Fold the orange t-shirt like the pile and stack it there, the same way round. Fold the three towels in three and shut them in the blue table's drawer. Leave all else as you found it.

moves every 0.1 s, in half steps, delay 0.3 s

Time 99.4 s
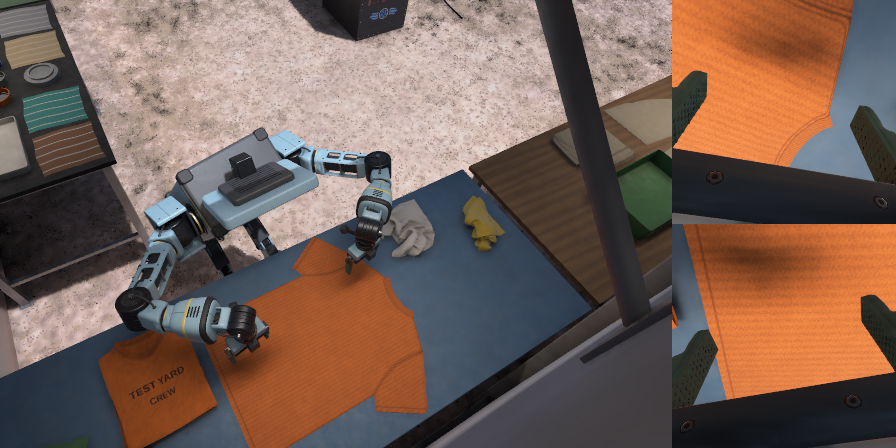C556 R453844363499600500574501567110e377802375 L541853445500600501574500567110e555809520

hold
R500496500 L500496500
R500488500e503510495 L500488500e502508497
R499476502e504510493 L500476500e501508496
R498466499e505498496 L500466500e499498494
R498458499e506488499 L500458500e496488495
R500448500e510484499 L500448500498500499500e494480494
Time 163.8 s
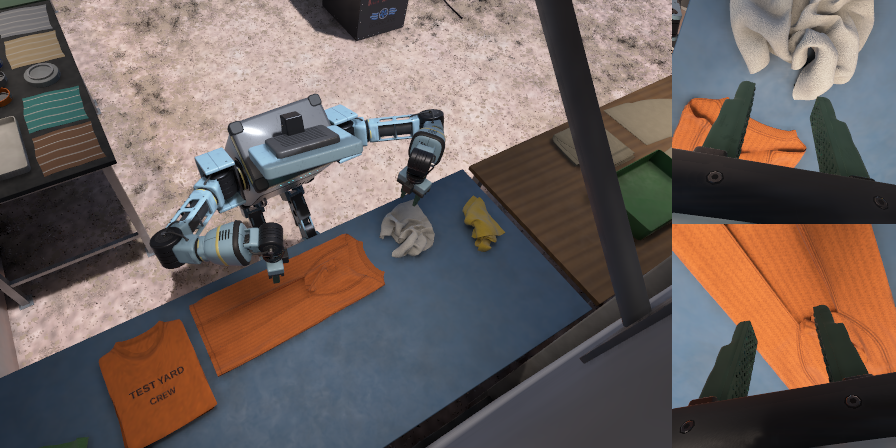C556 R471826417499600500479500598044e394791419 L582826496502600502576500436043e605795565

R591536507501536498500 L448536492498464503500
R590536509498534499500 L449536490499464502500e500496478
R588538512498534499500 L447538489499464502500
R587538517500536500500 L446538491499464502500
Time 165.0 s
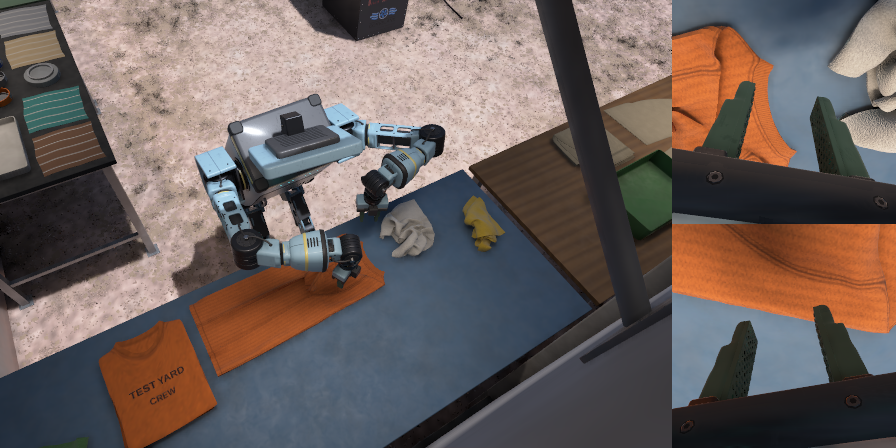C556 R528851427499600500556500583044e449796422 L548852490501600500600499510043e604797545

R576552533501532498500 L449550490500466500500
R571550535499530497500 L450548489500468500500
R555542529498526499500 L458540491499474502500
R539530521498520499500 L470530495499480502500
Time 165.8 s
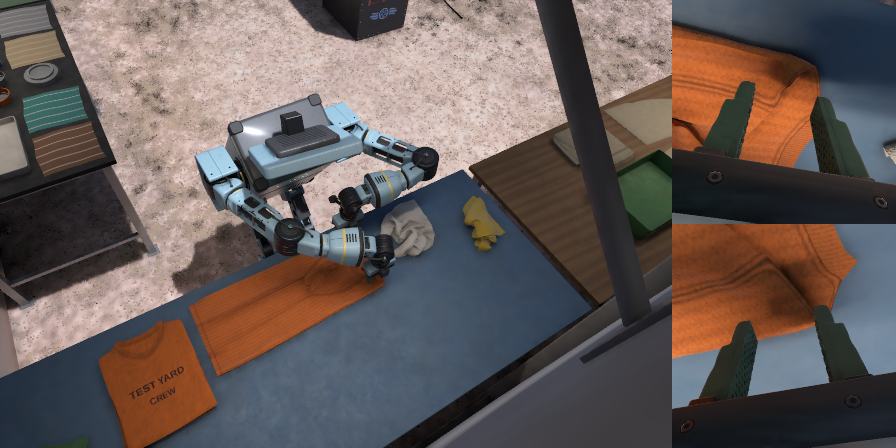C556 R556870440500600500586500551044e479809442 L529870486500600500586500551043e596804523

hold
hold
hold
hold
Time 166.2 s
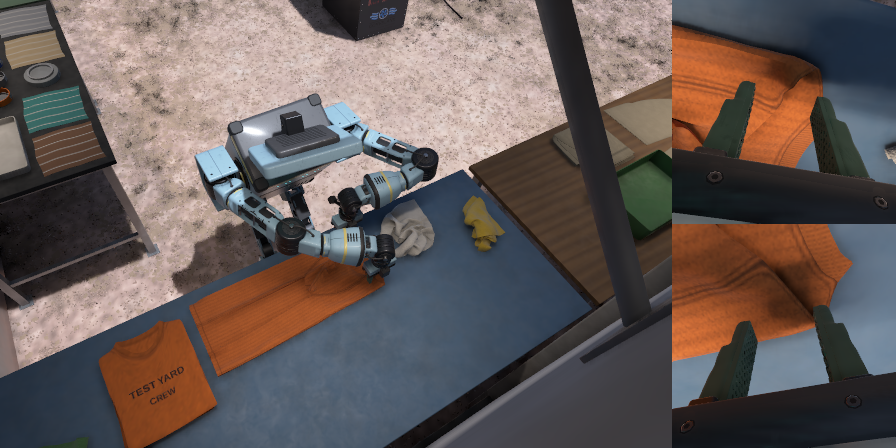C556 R556871440500600500586500551044e479809444 L528870486500600500586500551043e596804522

Re498514499
R501508498 L500508500
R499524497499500502500 L498524499499500502500
R500536500498500503500 L499536497498500503500
R499538502497500505500 L499538497497500505500e504520505
R500530500 L500530500
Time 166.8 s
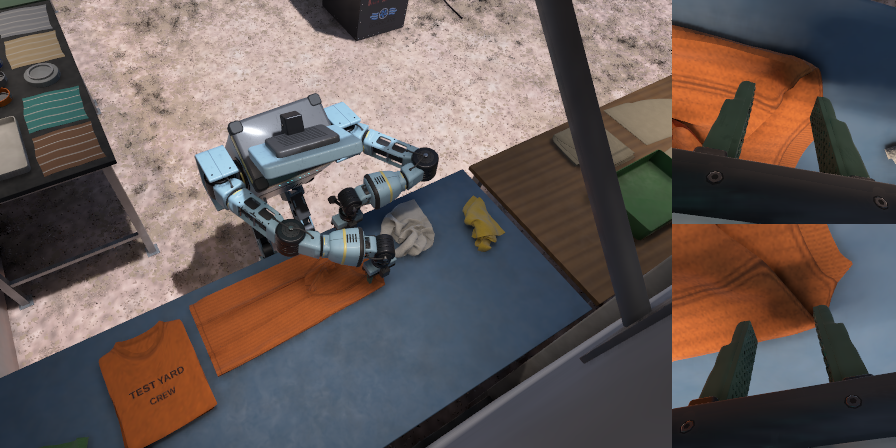C556 R556872440500600500586500551044e480812444 L528872486500600500586500551043e596806522

R500514500e502516504 L500512500499500502500
hold
hold
hold
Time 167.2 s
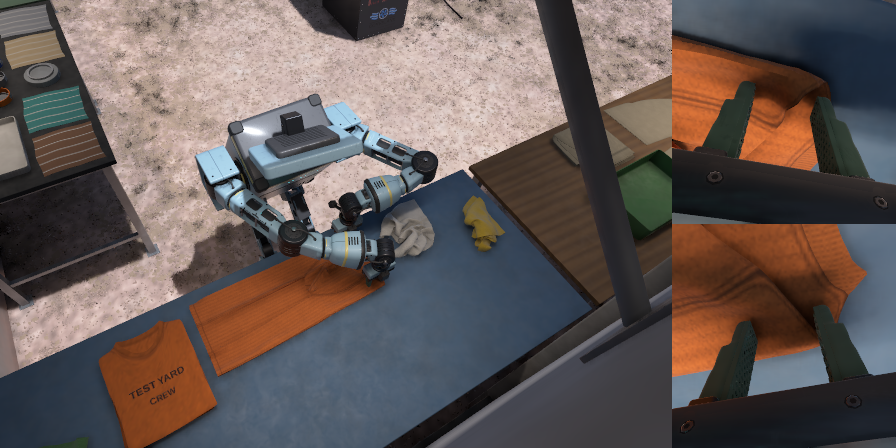C556 R556878440497600498586503552044e481816446 L528878486497600498586503551043e597809523

R500510500 L500512500
R500520500 L500522500
R500516500 L500516500
R500506500
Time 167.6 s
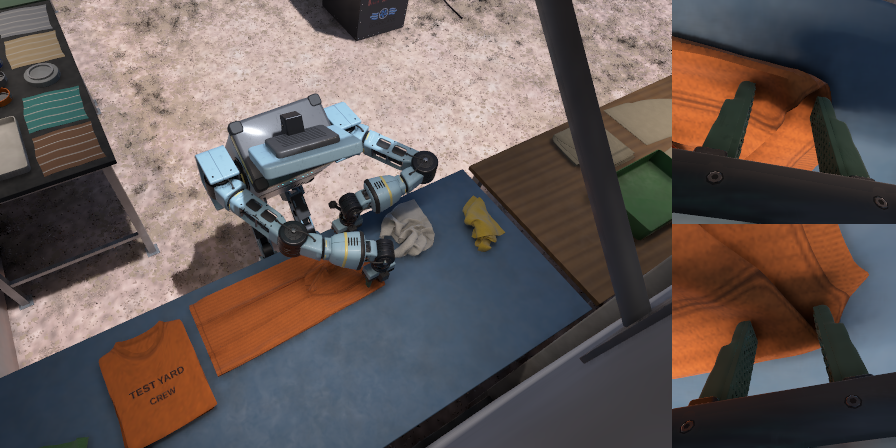C556 R556879440497600498586503551044e481817446 L528879486497600498586504551043e597809523

L500502500
hold
R500504500500500500497 L500502500500500500497
R498504499500500500508 L498502499
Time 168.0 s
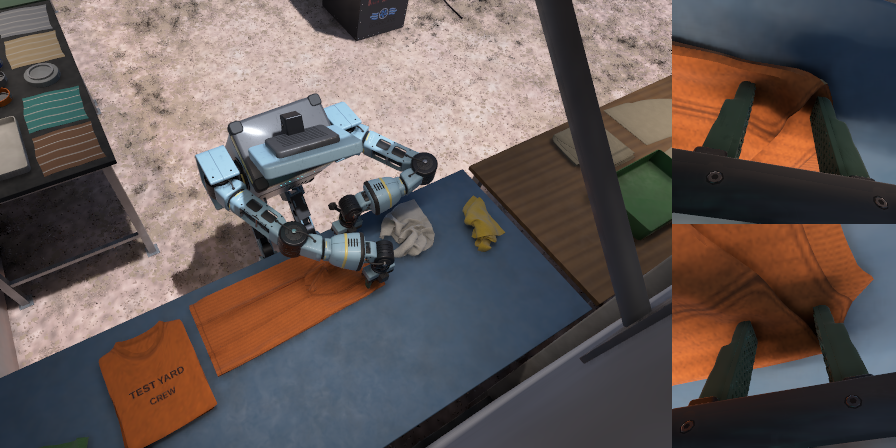C556 R556881440497600498586503551044e481818446 L528881486497600498586504551043e597811523

R497504498500500500497 L497502498500500500497
L497502498
R497504498502500501497 L497502498500500500497
R495504497 L497502498
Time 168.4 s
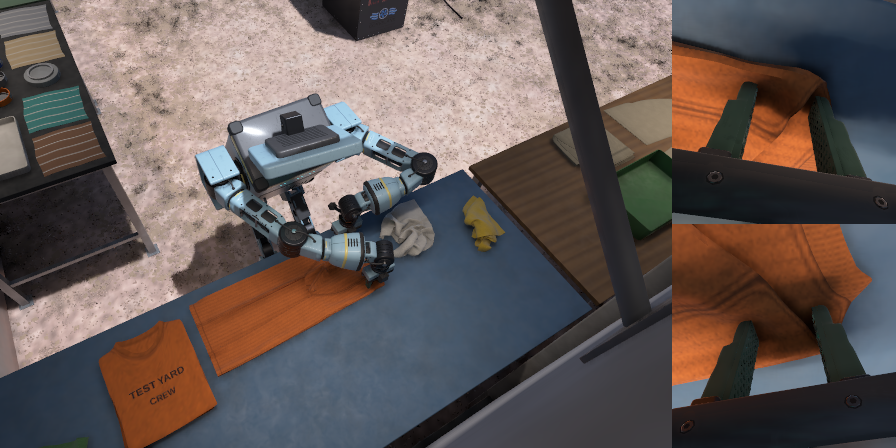C556 R556881440497600498586503551042e481818446 L528881486497600498586504551038e597811522

R495504497500500500497 L498502496500500500497
L497502498
R497504498500500500497 L497502498501500498497
R495504497 L497502498
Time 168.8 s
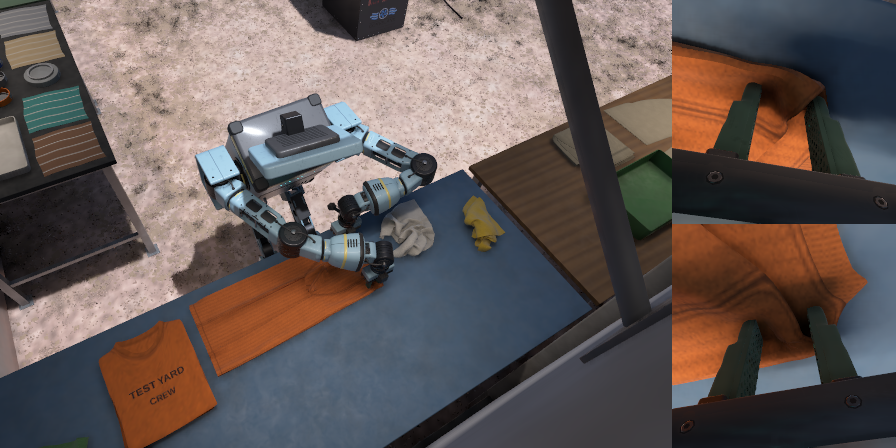C556 R555881440497600498586504551033e481818445 L527881485497600498586504551032e596811522

R495504497500500500497 L497502498500500500497
L497502498
R497504498500500500497 L497502498502500501497
R495504497 L496502495
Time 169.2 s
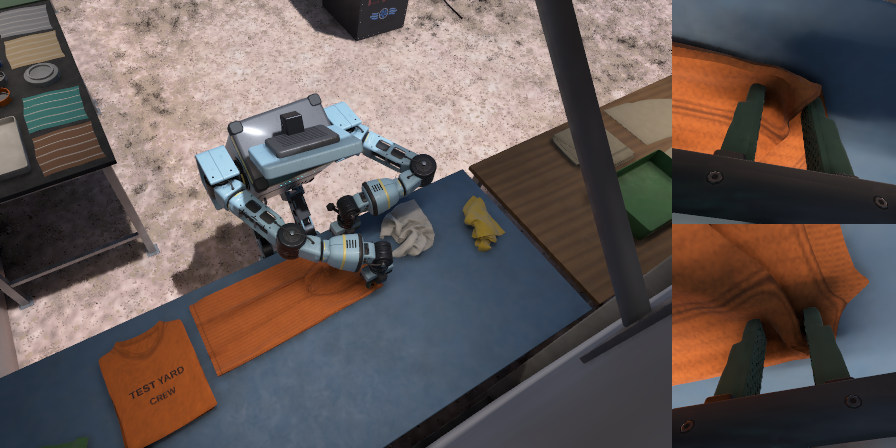C556 R555881439497600498586504551027e480818444 L526881485497600498586503551026e596811520

R495504497500500500497 L498504496500500500497
R496504495 L497502498
R498504496500500500497 L497502498500500500497
R495504497 L497504498
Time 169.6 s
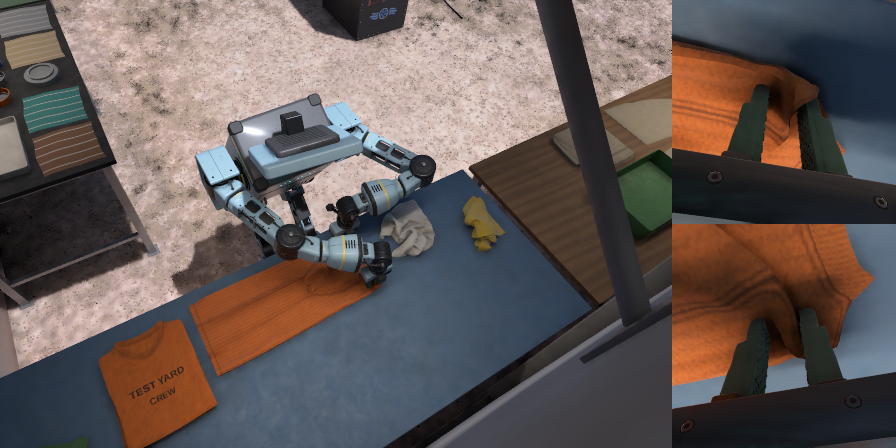C556 R554881439497600498586504551022e479818443 L526881484497600498586504551020e595811520

R495504497500500500497 L497504498500500500497
L497502498
R498504499500500500497 L498502499500500500497
hold
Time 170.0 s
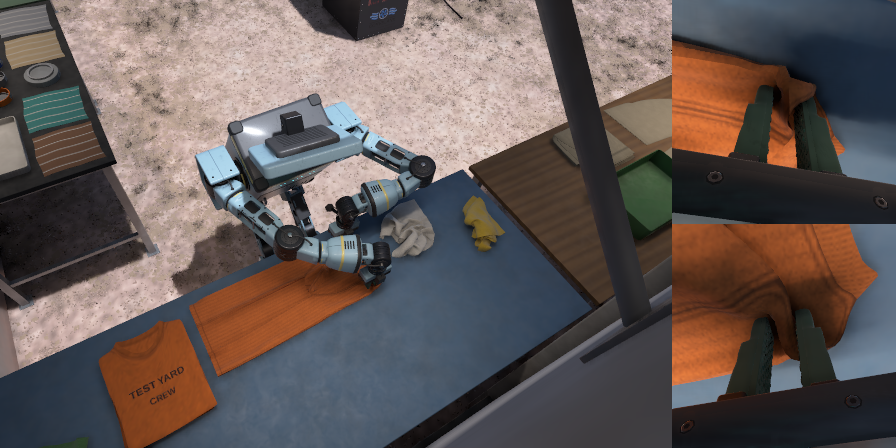C556 R553881438497600498586504551016e478818442 L525881484497600498586504551015e595811519

R500504500502500501497 L500504500500500500497
hold
R500504500500500500497
hold
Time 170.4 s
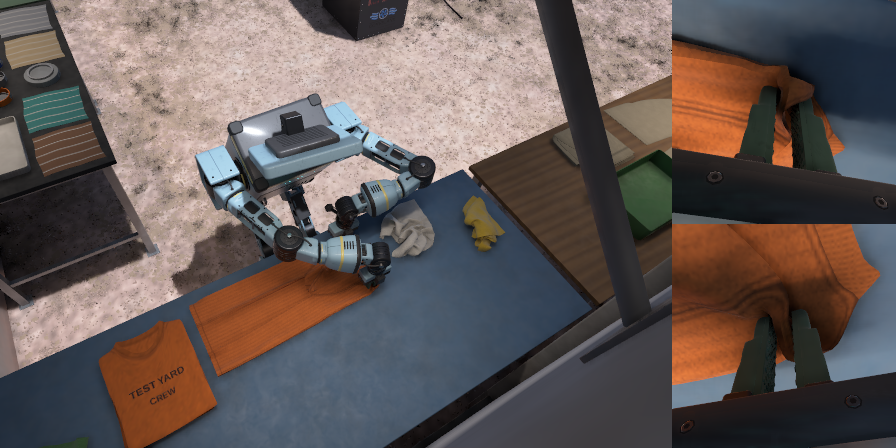C556 R553881438497600498586504551012e478818442 L525881484497600498586504551011e595811519

hold
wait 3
R500504500500500500497 L500504500503500499496
R500504500500500500497
R500506500500500500497 L500502500500500500497
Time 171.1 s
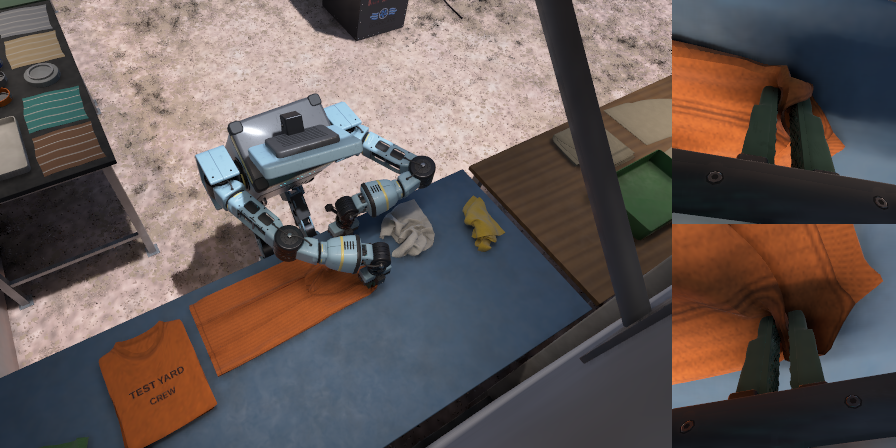C556 R553881438497600498586504551009e478818442 L525881484497600498586504551011e595811519

hold
hold
L500504500
L500504500500500500497
